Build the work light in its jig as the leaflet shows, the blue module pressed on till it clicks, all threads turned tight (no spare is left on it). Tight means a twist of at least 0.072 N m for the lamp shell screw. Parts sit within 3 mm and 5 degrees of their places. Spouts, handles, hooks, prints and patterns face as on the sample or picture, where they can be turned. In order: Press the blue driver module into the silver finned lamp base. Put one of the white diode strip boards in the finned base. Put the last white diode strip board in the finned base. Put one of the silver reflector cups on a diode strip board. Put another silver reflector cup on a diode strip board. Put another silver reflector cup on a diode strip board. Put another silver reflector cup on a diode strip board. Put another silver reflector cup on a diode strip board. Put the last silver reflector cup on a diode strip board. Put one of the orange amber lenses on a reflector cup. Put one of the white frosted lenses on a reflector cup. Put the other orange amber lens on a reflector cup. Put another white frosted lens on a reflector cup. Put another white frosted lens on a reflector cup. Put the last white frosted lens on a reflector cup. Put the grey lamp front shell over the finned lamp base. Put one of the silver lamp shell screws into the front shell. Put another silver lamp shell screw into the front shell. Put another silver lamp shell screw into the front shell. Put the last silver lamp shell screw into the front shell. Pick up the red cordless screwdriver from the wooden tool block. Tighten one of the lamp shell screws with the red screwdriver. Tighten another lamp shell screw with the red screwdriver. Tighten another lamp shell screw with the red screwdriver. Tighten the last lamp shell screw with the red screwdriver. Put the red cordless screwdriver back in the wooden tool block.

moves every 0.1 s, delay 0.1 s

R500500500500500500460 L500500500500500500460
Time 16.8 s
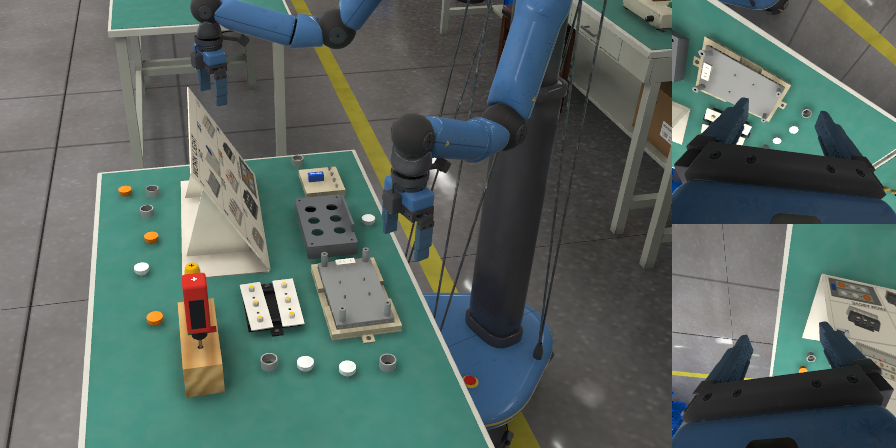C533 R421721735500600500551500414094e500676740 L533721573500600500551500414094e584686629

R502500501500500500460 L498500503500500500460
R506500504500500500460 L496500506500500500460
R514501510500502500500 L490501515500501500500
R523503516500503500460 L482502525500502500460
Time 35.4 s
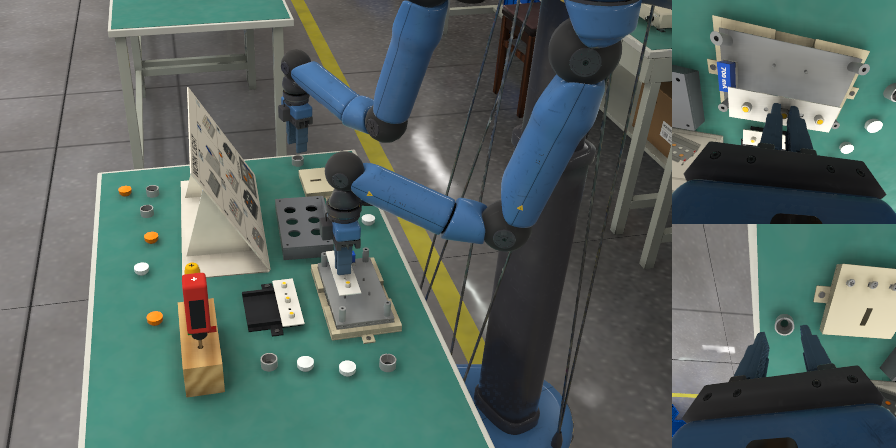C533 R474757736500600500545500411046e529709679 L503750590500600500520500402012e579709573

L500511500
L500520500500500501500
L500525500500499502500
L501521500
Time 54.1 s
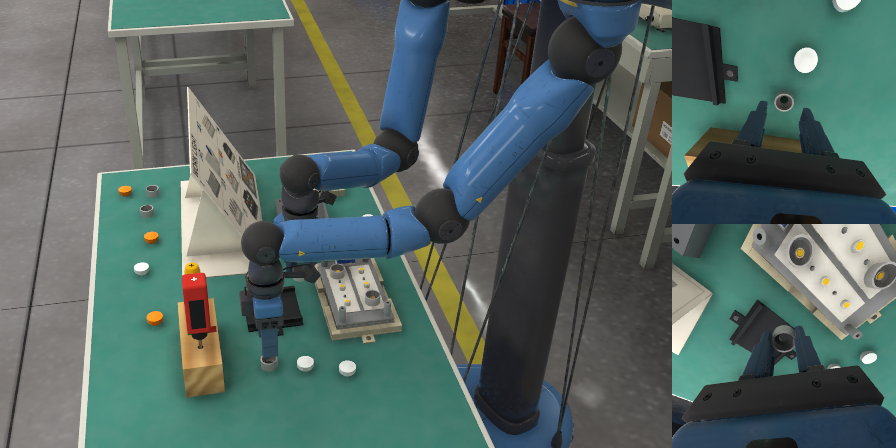C533 R488749587499600500588501452031e537711651 L468757541500600500520500402046e546694558

R550501507500504499500
R546501506500504499500
R537501505500503500500
R527501504500502500500
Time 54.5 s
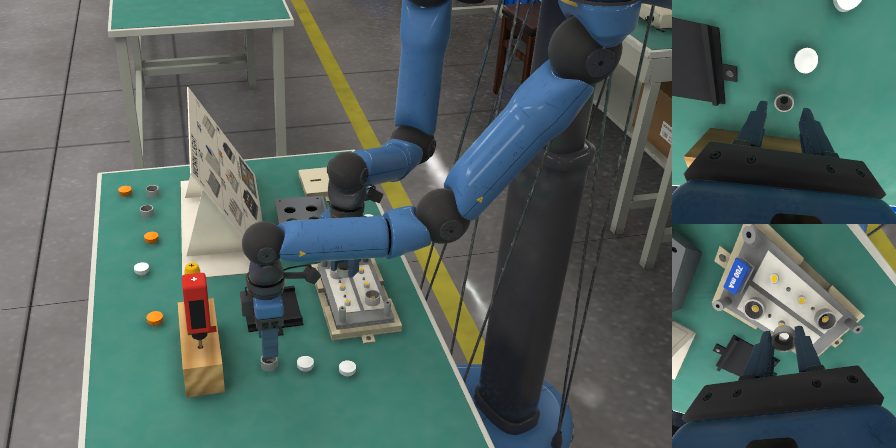C533 R509749591499600500585500447031e544712661 L468757541500600500520500402046e547694558

R516500502500501499500
R507500501
R502500500
R501500500
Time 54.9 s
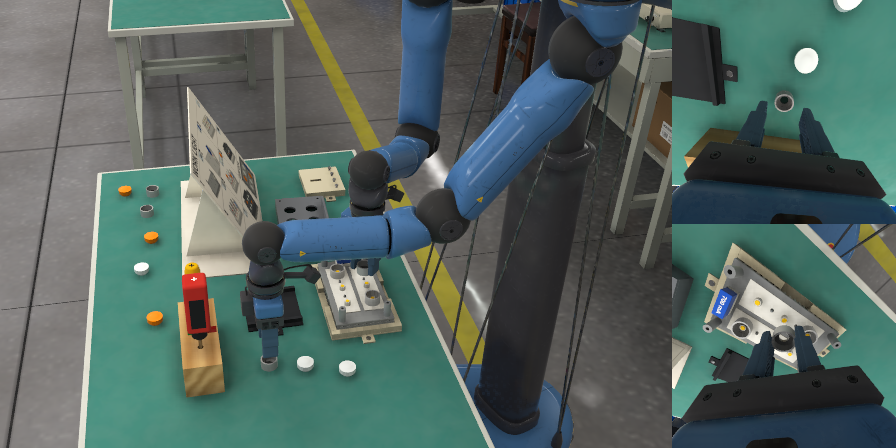C533 R515750592500600500584500446031e545712663 L468757541500600500520500402046e547694558

hold
hold
hold
R502504502 L500504500
R503510503500501500500 L500509500
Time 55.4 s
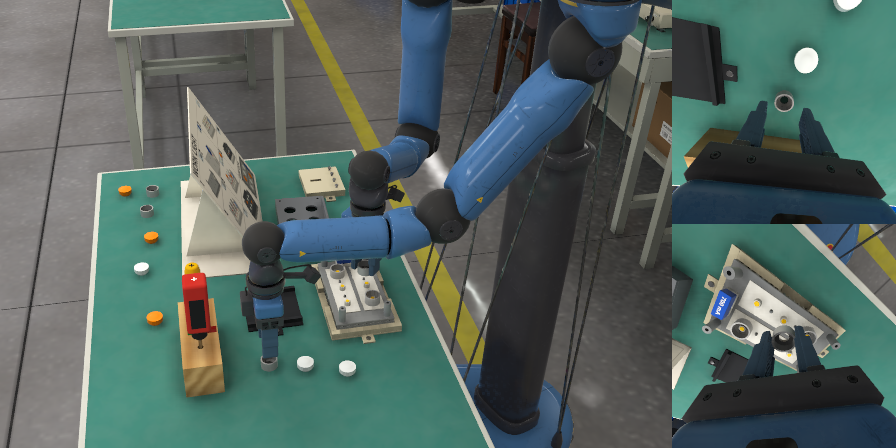C533 R515750592500600500584500446031e545712664 L468758541500600500520500402046e547694558

R503518504 L500517500
R503523503 L500524500500500499500
R502520501 L501520500
R500513500 L501512500
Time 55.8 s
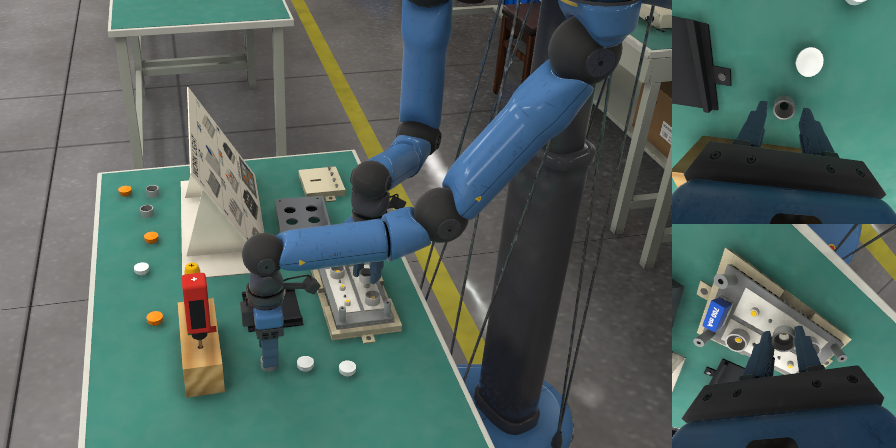C533 R516758593500600500583500445031e547712666 L468766541501600500520500402046e545693557

R500506500 L500505500
hold
hold
R501500501500500500507 L500499500500500500482
